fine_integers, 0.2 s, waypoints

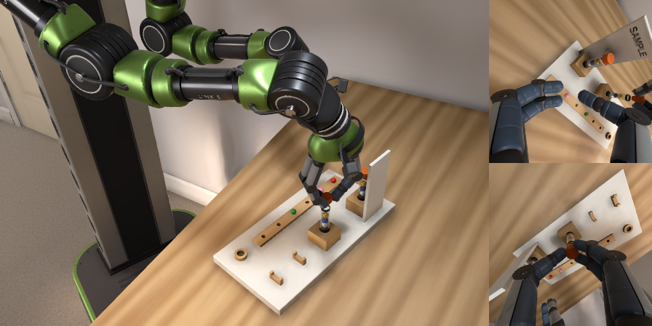R 613 198 130, -3 -6 -100, -31 -95 7, 9, tips 0 -14 145, 12 12 147, -12 12 146. L 499 303 103, 58 8 -81, 69 -58 43, 20, tips 0 19 130, 12 -18 131, -12 -18 130. Camera 1083 -224 709, -68 38 -62, 53 84 -7
61340,19752,13000,30370,-4851,-235,870,0,-1366,14512,1151,1223,14675,-1151,1205,14624,49904,30317,10285,24773,13191,8478,1964,0,1888,12958,1152,-1797,13076,-1151,-1774,13033

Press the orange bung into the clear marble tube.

61353,19622,12696,30338,-4983,-252,0,0,-164,14030,1152,22,14174,-1151,203,14223,49918,30313,10284,24773,13188,8483,1971,0,1876,12969,1152,-1806,13069,-1151,-1698,13001
